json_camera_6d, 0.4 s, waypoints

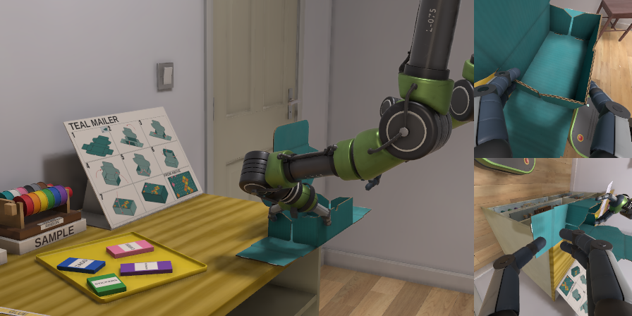R 377 66 1697, -50 72 -48, -24 -65 -72, 21, tips 0 -20 145, 12 18 146, -12 18 147. L 153 140 1405, 18 45 88, 96 12 -26, 105, tips 0 60 147, 12 -58 148, -12 -67 146. Base. Camera 478, 1 -98 -20
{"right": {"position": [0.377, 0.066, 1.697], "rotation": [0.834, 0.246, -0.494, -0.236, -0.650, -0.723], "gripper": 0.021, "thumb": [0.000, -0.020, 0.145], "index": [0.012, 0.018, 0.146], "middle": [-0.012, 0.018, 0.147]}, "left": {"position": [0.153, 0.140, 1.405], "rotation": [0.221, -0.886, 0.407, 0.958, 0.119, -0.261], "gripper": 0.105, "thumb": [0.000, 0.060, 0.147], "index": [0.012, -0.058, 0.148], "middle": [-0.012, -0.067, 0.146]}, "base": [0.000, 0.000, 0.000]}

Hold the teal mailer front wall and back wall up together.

{"right": {"position": [0.378, 0.098, 1.698], "rotation": [0.834, 0.249, -0.492, -0.234, -0.649, -0.724], "gripper": 0.021, "thumb": [0.000, -0.020, 0.145], "index": [0.012, 0.019, 0.146], "middle": [-0.012, 0.018, 0.147]}, "left": {"position": [0.154, 0.146, 1.407], "rotation": [0.190, -0.887, 0.420, 0.959, 0.076, -0.274], "gripper": 0.091, "thumb": [0.000, 0.053, 0.149], "index": [0.012, -0.052, 0.149], "middle": [-0.012, -0.053, 0.149]}, "base": [0.000, -0.001, 0.000]}
